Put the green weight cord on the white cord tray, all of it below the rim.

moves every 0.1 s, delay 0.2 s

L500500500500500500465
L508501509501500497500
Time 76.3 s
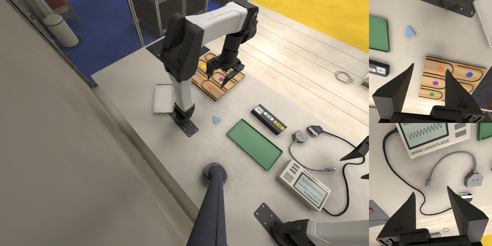C565 R656629261499600501439498579075 L535618355502600499438502578075

L520502522503501493500
L533503540505501488500
L544504559508501484500
L552506571511500481500
L554508575513500480500
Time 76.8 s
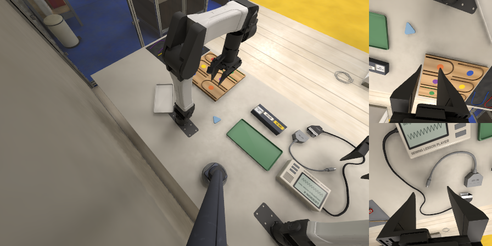C565 R656629261499600501439498579075 L538619359504600500437503578040

L555510575515501479500
L554512574516501478500
L551518571517501478500
L547526566516500478500
L543526560517499478500
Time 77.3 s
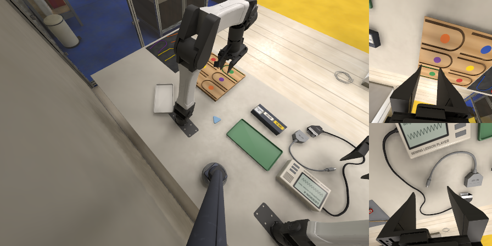C565 R656629261499600501439498579075 L553623382522597513436504577040

L538523551517497477500
L534522544518497477500
L532521542521496475500
L526519540523495476500
L518515538524494479500
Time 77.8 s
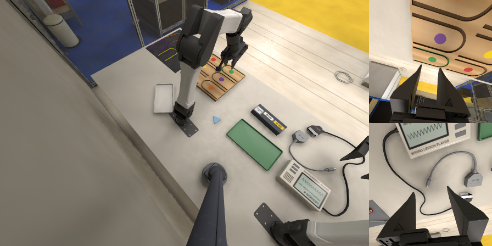C565 R656629261499600501439498579075 L563632398541586531435504575040

L513512534523494483500
L511511529519494486500
L508509522513495491500
L503507514507496495500
L500506509
